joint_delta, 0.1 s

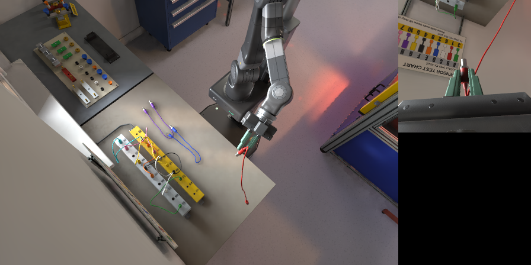R joints -55 6 103 -59 44 63, 462 284 482, 81 12 -57, -32 91 -26, 14. Torso joints 507. Base. Camera 808 355 1302, -31 -25 -92, -71 71 5

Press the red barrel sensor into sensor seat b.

R523440491496501504486 B500500500
